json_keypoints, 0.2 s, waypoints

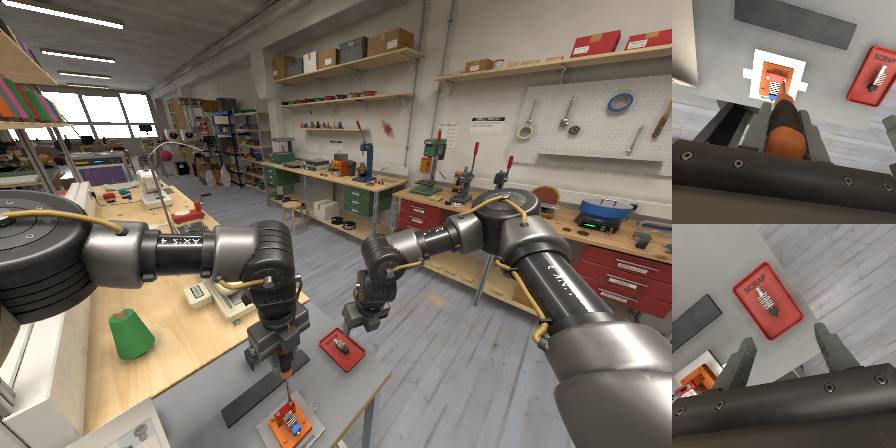R 542 -263 147, 31 0 -95, 0 -100 0, 70. L 474 -48 213, 0 0 -100, 39 -92 0, 30. Base. Camera 136 -34 672, 85 -33 -40, -36 -93 0
{"right": {"points": [504.7, -262.8, 261.1, 541.7, -218.5, 146.7, 541.4, -308.2, 147.0]}, "left": {"points": [474.7, -48.3, 332.5, 484.3, -71.4, 212.5, 464.7, -24.9, 212.6]}, "base": [0.0, 0.0, 0.000]}

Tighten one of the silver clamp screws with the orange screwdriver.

{"right": {"points": [504.8, -263.2, 260.7, 541.9, -218.8, 146.4, 541.5, -308.5, 146.7]}, "left": {"points": [475.0, -48.4, 332.3, 482.6, -54.5, 212.3, 466.8, -42.1, 212.4]}}
